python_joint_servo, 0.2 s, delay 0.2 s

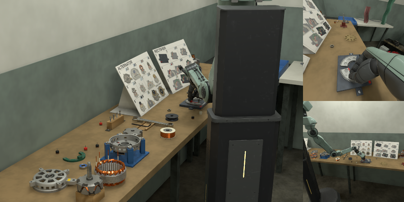R joints -8 25 73 -23 -65 80, 784 42 47, 34 29 -89, 52 -85 -7, 0, tips 19 45 149, 23 60 150, 8 52 88, -13 48 78. Torso joints 725. Base. Camera -1744 479 884, 95 -8 -32, -8 -100 0
arm.servo_j([-0.132, 0.444, 1.277, -0.407, -1.134, 1.390])
arm.gripper.move(0.000)
arm.move_thumb(0.019, 0.045, 0.149)
arm.move_index(0.023, 0.060, 0.150)
arm.move_middle(0.008, 0.052, 0.088)
arm.move_ring(-0.013, 0.048, 0.078)
torso.move(0.725)
base.move(0.000, 0.000, 0.000)

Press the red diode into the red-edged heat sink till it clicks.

arm.servo_j([-0.133, 0.446, 1.235, -0.413, -1.102, 1.406])
arm.move_thumb(0.021, 0.057, 0.145)
arm.move_index(0.024, 0.054, 0.147)
arm.move_middle(0.008, 0.052, 0.083)
arm.move_ring(-0.013, 0.048, 0.073)
